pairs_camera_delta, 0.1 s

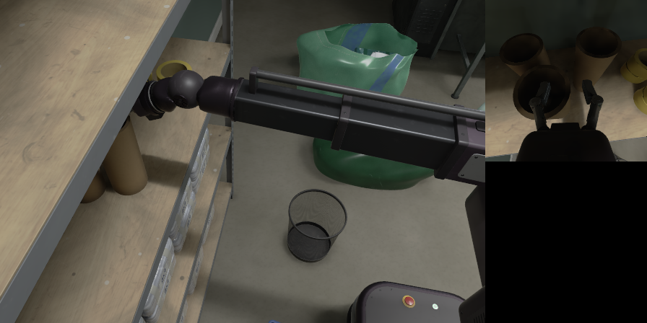R -273 -117 833, -85 11 51, 27 -74 61, 49. Camera 1743, 2 -63 -77

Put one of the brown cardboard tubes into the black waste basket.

position x=-4 y=+7 z=+10 rotation rx=-1.1 ry=+3.0 rz=-2.5
